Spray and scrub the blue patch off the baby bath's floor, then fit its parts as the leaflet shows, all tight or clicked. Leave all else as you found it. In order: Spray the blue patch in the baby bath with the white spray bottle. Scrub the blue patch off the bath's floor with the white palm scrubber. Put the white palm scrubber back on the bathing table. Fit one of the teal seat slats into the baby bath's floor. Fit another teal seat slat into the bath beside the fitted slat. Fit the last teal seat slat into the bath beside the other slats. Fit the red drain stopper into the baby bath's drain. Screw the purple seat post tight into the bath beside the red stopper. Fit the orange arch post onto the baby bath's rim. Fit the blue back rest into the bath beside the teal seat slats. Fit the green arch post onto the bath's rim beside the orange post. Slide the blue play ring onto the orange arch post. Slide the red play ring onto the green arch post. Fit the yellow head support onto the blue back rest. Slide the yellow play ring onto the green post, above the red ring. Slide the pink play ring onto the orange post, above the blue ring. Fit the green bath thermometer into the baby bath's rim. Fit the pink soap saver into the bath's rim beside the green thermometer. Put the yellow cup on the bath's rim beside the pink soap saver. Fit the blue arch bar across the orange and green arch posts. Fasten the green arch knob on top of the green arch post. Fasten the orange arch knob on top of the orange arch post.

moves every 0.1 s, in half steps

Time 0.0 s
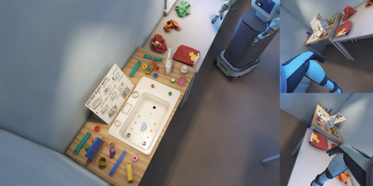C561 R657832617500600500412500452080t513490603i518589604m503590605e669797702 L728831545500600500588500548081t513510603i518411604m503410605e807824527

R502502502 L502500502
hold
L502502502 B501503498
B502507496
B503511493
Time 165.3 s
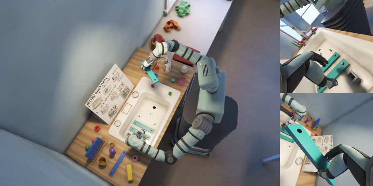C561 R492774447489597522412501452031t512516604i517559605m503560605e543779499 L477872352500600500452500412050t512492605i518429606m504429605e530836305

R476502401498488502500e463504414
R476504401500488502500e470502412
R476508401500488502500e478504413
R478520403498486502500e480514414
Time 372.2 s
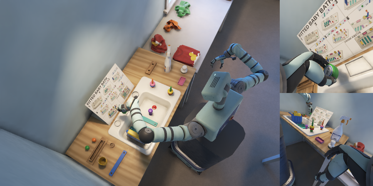C561 R637842492490590458403500523056t513505605i518573605m504573606e710824454 L442838392500600500599500487036t513486605i517437605m503438605e492769324

L426534435500486500500
L431550440500486502500
L440564448500486502500
L448572454500486502500
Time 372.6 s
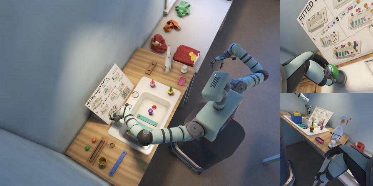C561 R637842492490590458403500523056t513505605i518573605m504573606e710824454 L427850379500600500600500498036t513486605i517437605m503438605e490776322

L462566465500490502500
L478552479500494502500
L490530490
L499510496502498500500
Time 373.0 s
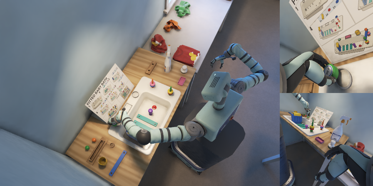C561 R637842492490590458403500523056t513505605i518573605m504573606e710824454 L422859375500600500600500502036t513486605i517438605m503438605e488781325

hold
hold
hold
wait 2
L502502500
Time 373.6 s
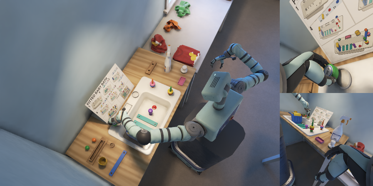C561 R637842492490590458403500523056t513505605i518573605m504573606e710824454 L422859375500600500600500503036t513486605i517438605m503438605e488781325

hold
L502500500
hold
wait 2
L509506504488500499500e498490526
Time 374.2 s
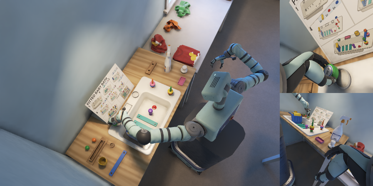C561 R637842492490590458403500523056t513505605i518573605m504573606e710824454 L422859376500600500600500503036t513486605i517438605m503438605e488781325

L518512512474500498500m501507498e494494548
L519512514470500498500e492506545
L519514514474500498500e492514537
L513516507484500499500
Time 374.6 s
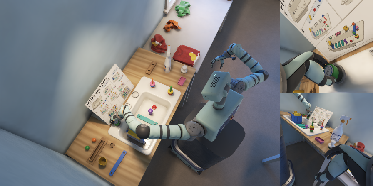C561 R637843492490590458403500523056t513505605i518573605m504573606e710824454 L426861378501598482600499502036t513486605i517438605m503438605e486782334

L504518501
hold
L500504500
L501502504
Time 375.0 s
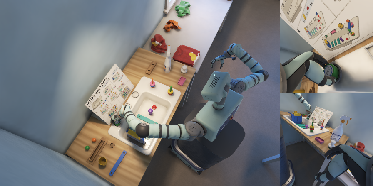C561 R637842492490590458403500523056t513505605i518573605m504573606e711824454 L427864379502597478600499503036t513486605i517438605m504438605e486783336

L501502506502500500500
L502504500512500501500
L501506494522500503500
L502508490526500503500
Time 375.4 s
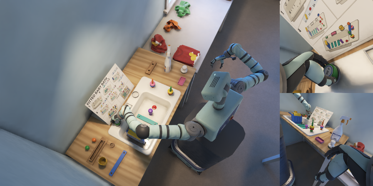C561 R637843492490590458403500523056t513505605i518573605m504573606e710824454 L427865380501599486600500502036t512486605i517438605m503438605e486783333

L503508488526500502500
L500508492516500501500
L501506496
hold
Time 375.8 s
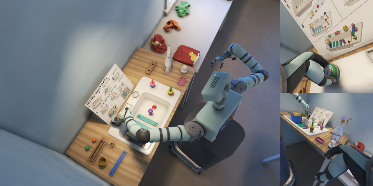C561 R637842492490590458403500523056t513505605i518573605m504573606e710824454 L427866379500600498600500502036t512486605i517438605m504438605e487784327

hold
hold
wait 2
Lt501491499i500505499m500503499
L500500498t499500500i500501500m500501500
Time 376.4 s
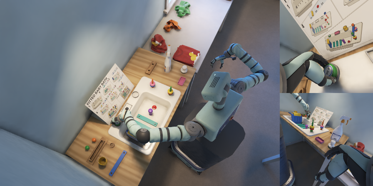C561 R637842492490590458403500523056t513505605i518573605m504573606e710824454 L427866379500600498600500502036t513486605i518437605m503438605e487784327

Lt500501500i500499500m500499500
Lt500501500i500498500m500498500
Lt500501500i500497500m500497500
Lt500502500i500497500m500497500
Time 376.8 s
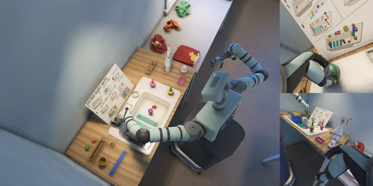C561 R637842492490590458403500523056t513505605i518573605m504573606e710824454 L427866378500600498600500502040t512488605i518435605m503436605e487784327

Lt500508500i500492500m500492500
L502498498t500507500i500492500m500492500
L504476501m500493500
L506456501
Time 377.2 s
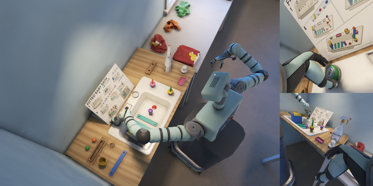C561 R637842492490590458403500523056t513505605i518573605m504573606e710824454 L427863379499600498600501503055t512495605i518427605m503428605e487783326

L506468501e504498480
L502490498e498522479
Le496530479
Re499496504 Lt500499500e498532481
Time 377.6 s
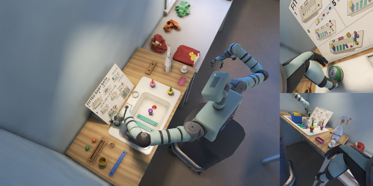C561 R637843492490590458403500523056t513505605i518573605m504573606e710824454 L427859379500600498600500503057t512496605i518427605m503426605e487786322

Le499534484
L502498500t500502500i500497500m500497500e499534485
L522474511502502500500t500504500i500496500m500496500e503508484
L545444528502506500500
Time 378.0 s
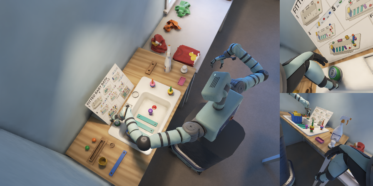C561 R637842492490590458403500523056t513505605i518573605m504573606e711824454 L429857380500600498600500502060t512497605i518424605m503424605e487791318

L559430539500508500500
L566434545500508498500
L568434547500508498500
L566436545500508498500
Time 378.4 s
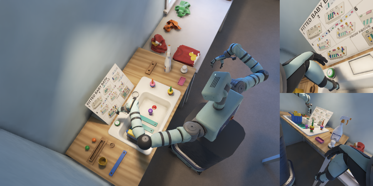C561 R637843492490590458403500523056t513505605i518573605m504573606e711824454 L445839391499600499600501495064t512499605i518423605m503423605e488785318

L568440545500508498500
L572442548500508500500
L575450551500508500500
L579460554500508498500
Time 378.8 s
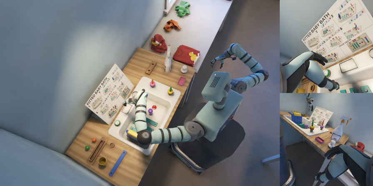C561 R637842492490590458403500523056t513505605i518573605m504573606e711824454 L459828401499600499599501490064t512499605i518423605m503423605e488780324

L580470556500508498500
L582478556500508498500
L584486557500508498500
L586494557500508500500
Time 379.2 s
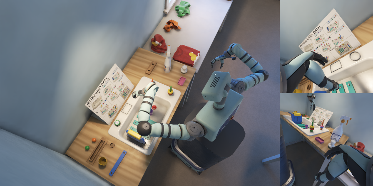C561 R637843492490590458403500523056t513505605i518573605m504573606e711824454 L477823414500600499599500484064t512499605i518423605m503423605e488775336

L586500557500508500500
L584500557500508498500
L582502554500508498500
L582502554500508500500
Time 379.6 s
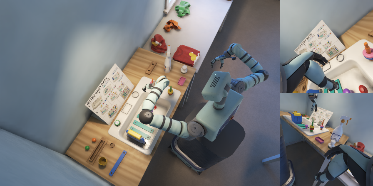C561 R637843492490590458403500523056t513505605i518573605m504573606e711824454 L498822429499600499597500477064t512499605i518423605m503423605e491771353

L584500557500508498500
L586500557502508498500
L584504555502508500500
L582508554502508500500
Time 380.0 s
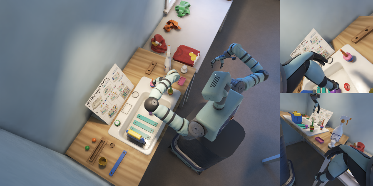C561 R638843492490590458403500523056t513505605i518573605m504573606e711824454 L517823442499600499596500471064t512499605i518423605m503423605e500766371

L582516554502510498500
L582526554500510498500
L579536554500508498500
L575544551502508498500e545536567
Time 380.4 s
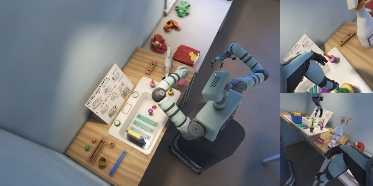C561 R638843492490590458403500523056t513505605i518573605m504573606e711824454 L535829455500600499594500465064t512499605i518423605m503423605e511768388

L572554548502510498500
L568562545502508500500
L565566542502508500500
L563568542502508498500
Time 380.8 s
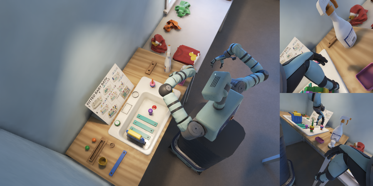C561 R638843492490590458403500523056t513505605i518573605m504573606e711824454 L551843466500600499591500459064t512499605i518423605m503423605e523778401

L563570542502508498500
L563570542504510499500
L554562536504508501500
L543550528502506500500e542560521
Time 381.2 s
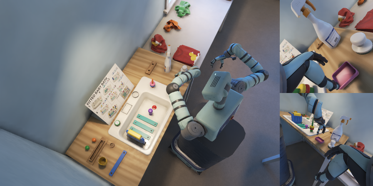C561 R638843492490590458403500523056t513505605i518573605m504573606e711824454 L563855474500600499589500454064t512499605i518423605m503423605e536790410

L527532516e524546511
hold
L498502500
hold
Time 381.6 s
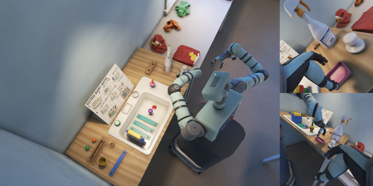C561 R637842492490590458403500523056t513505605i518573605m504573606e711824454 L566859476500600500588500453064t512499605i518423605m503423605e539796411

hold
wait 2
L499500496
hold
L499500496
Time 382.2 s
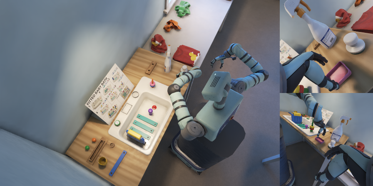C561 R637843492490590458403500523056t513505605i518573605m504573606e711824454 L566859476500600500588500453064t512499605i518423605m503423605e539796411

hold
hold
L500524498
L500544498t500499500i500503500m500503500
L501548496t500497500i500505500m500505500
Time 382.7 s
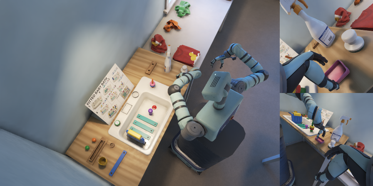C561 R638843492490590458403500523056t513505605i518573605m504573606e711824454 L566864476500600500588500453063t512499605i518423605m503423605e539799411

L501540496
L500522498t500497500i500505500m500505500
L500508498t500497500i500505500m500505500
Lt500497500i500505500m500505500
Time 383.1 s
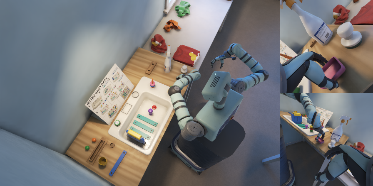C561 R638843492490590458403500523056t513505605i518573605m504573606e711824454 L566870476500600500588500453054t512496605i518430605m503429605e540803412

Lt500497500i500505500m500505500
Lt500496500i500505500m500505500
Li500505500m500505500
Lt500501500i500502500m500502500
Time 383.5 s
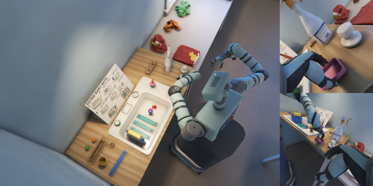C561 R638843492490590458403500523056t513505605i518573605m504573606e711824454 L566870476500600500588500453047t513494605i518434605m503434605e540803412

Lt500494500i500503500
Lt501486499i500507499m500503499
Lt501480498i500510498m500505499
L499496496i500511498
L493476492t501481497i499513497m500508498
